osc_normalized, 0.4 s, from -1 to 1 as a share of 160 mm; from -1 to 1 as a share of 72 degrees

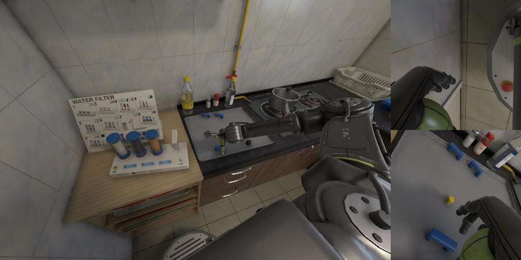R 439 -353 886, -1 -1 -100, 88 -48 0, 81, tips 15 -10 124, 20 104 125, 4 70 117, -10 40 66, -21 39 60. L 28 257 495, -76 -24 -61, -39 -59 71, 96, tips 15 12 123, 21 -106 124, 4 -106 125, -13 -107 122, -28 -104 102. Base. Head -25 45. Camera 95 -35 1443, 64 -30 -71, -42 -91 0

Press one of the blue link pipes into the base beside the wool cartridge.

[0.000, 0.000, 0.000, 0.000, 0.000, 0.000, -0.49, 0.000, -0.006, -0.003, -0.011, 0.005, -0.002, 0.009, -0.065, -0.152, 0.000, 0.000, 0.000, 0.000, 0.000, 0.000, 0.000, 0.000, 0.000, 0.000, 0.000, 0.000, -1.00, 0.000, 0.000, 0.000, 0.000, 0.000, 0.000, 0.000, 0.000, 0.000, 0.000, 0.000, 0.000, 0.000, 0.000, 0.000, 0.000, 0.000, 0.000, 0.000, 0.000]
